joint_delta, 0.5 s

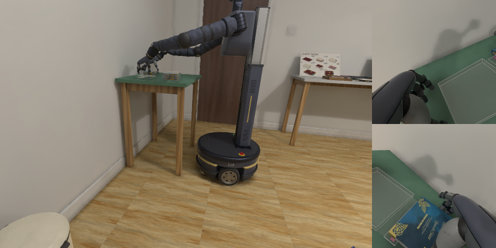R joints 56 30 -51 61 61 -49 10, 722 -205 815, 3 22 -98, 98 21 7, 96, tips 18 -14 121, 24 129 111, 3 106 125, -12 102 123, -37 121 88. L joints 70 17 -80 64 45 -52 61, 712 42 822, 3 -20 -98, -100 -2 -3, 44, tips 15 -6 125, 15 -87 126, 6 -44 74, -10 -40 66, -21 -39 60. Torso joints 649. Base. Camera 249 1516 956, 8 -94 -34, -99 -9 4

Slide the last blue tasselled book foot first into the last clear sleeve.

R498495495497489503505500t497514504i500500500m500492501r501490502l500499501 L495495499492496506501499t500500500i500500500m500500500r500500500l500500500 B500500500
